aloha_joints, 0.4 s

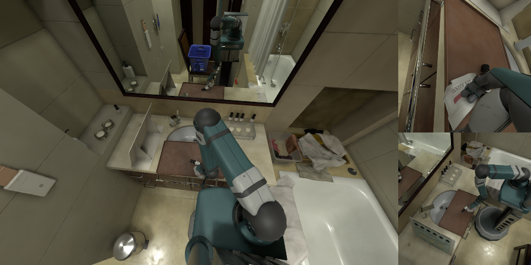R joints -37 69 130 -46 -18, 313 193 809, -1 -24 -97, 61 76 -20, 65, tips 15 7 124, 22 87 125, 4 86 125. Torso joints 813. Base. Head 8 55. Camera 11 183 1755, 57 8 -82, 14 -99 0
[-0.640, 1.210, 2.274, -0.808, -0.314, 0.67, 0.015, 0.007, 0.124, 0.022, 0.087, 0.125, 0.004, 0.086, 0.125, 0.813, 0.000, 0.000, 0.000, 0.140, 0.959]

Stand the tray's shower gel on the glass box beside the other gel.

[-0.622, 1.206, 2.250, -0.767, -0.317, 0.69, 0.015, 0.007, 0.124, 0.023, 0.091, 0.125, 0.004, 0.087, 0.125, 0.813, 0.000, 0.000, 0.000, 0.140, 0.957]
